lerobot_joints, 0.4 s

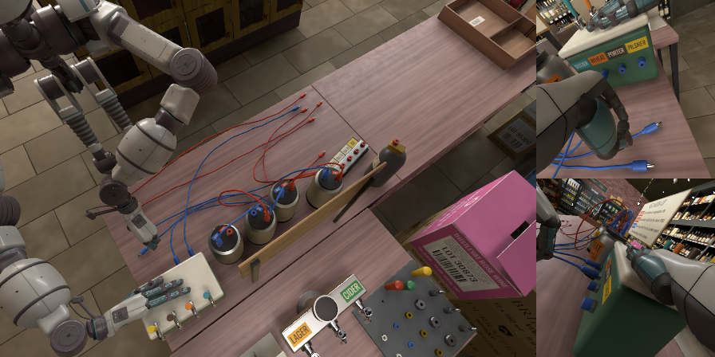R joints 104 20 -71 32 136 -67 -84, 980 -96 111, 9 46 -88, 21 86 47, 32, tips 64 131 91, 38 177 120, 7 189 126. L joints 126 23 -114 103 51 -68 111, 768 -43 68, 3 -13 -99, -97 -25 0, 0, tips 24 -47 133, 28 -66 135, 9 -54 86. Torso joints 411. Base. Camera 1188 134 1184, -30 27 -91, 58 81 4
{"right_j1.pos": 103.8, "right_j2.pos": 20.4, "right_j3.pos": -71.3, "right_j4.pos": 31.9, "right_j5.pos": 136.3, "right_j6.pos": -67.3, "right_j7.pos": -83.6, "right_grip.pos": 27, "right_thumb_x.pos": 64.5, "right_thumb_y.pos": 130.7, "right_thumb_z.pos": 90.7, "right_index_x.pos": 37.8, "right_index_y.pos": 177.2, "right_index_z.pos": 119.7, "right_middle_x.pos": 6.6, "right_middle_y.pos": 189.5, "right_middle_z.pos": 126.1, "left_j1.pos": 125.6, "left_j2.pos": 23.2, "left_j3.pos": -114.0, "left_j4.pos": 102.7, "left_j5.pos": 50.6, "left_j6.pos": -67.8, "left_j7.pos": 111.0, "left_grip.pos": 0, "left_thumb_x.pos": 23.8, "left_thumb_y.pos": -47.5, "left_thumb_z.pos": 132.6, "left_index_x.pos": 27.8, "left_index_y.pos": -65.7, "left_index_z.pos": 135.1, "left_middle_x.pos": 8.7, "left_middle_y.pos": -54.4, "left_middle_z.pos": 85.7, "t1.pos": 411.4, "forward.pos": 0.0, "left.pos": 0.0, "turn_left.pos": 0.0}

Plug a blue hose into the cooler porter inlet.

{"right_j1.pos": 102.3, "right_j2.pos": 18.6, "right_j3.pos": -70.6, "right_j4.pos": 28.2, "right_j5.pos": 136.4, "right_j6.pos": -67.8, "right_j7.pos": -88.2, "right_grip.pos": 15, "right_thumb_x.pos": 66.5, "right_thumb_y.pos": 129.7, "right_thumb_z.pos": 91.7, "right_index_x.pos": 37.5, "right_index_y.pos": 174.4, "right_index_z.pos": 122.2, "right_middle_x.pos": 8.2, "right_middle_y.pos": 179.3, "right_middle_z.pos": 136.2, "left_j1.pos": 123.6, "left_j2.pos": 22.4, "left_j3.pos": -113.5, "left_j4.pos": 100.6, "left_j5.pos": 52.1, "left_j6.pos": -67.2, "left_j7.pos": 110.2, "left_grip.pos": 9, "left_thumb_x.pos": 23.8, "left_thumb_y.pos": -36.7, "left_thumb_z.pos": 133.1, "left_index_x.pos": 25.6, "left_index_y.pos": -80.1, "left_index_z.pos": 135.0, "left_middle_x.pos": 8.7, "left_middle_y.pos": -54.2, "left_middle_z.pos": 92.3, "t1.pos": 410.0, "forward.pos": 0.0, "left.pos": 0.0, "turn_left.pos": 0.0}
